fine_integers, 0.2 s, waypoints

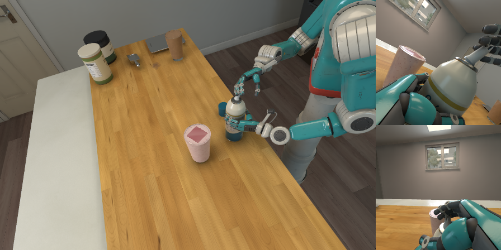R 237 155 266, -23 85 -47, 88 39 28, 34, tips 10 9 82, 14 53 83, 2 53 82, -9 64 80, -20 57 72. L 275 159 172, 67 -74 -1, -74 -67 -3, 60, tips 14 1 82, 16 -69 80, 5 -69 83, -8 -71 80, -18 -69 67. Camera 169 683 769, 32 -55 -77, -92 -36 -13
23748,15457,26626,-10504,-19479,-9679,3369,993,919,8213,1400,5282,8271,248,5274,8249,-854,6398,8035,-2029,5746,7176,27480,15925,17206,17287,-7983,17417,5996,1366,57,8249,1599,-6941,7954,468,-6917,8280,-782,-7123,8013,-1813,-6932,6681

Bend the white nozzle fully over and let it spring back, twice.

26180,17431,26521,-10582,-19431,-9641,3339,993,902,8194,1398,5276,8194,249,5205,8278,-761,3492,7453,-1528,4889,7176,27679,16165,17007,17403,-7858,17345,4394,1421,-4985,6756,1341,-5412,8136,273,-5432,8287,-811,-7081,8025,-1844,-6890,6705
